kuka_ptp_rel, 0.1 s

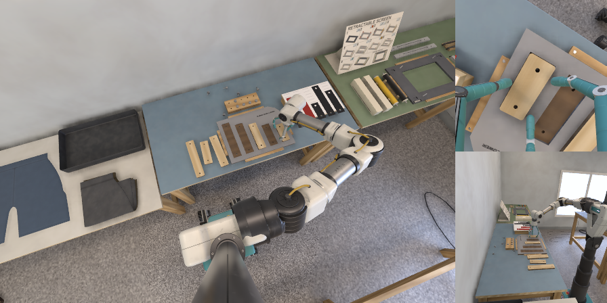R joints 60 77 -85 103 76 -68 -63, 462 -509 34, 0 -1 -100, -2 100 -1, 77, tips 0 -44 201, 40 22 200, -40 22 200. Torso joints 499. Base. Camera 29 -29 1138, 34 -10 -93, -30 -95 -1

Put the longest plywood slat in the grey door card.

PTP_REL {A1 0.03, A2 -0.65, A3 0.20, A4 2.39, A5 -0.99, A6 -0.99, A7 3.06}
GRIP(77.4)
SET_thumb({thumb_x 0.0, thumb_y 1.4, thumb_z -1.0})
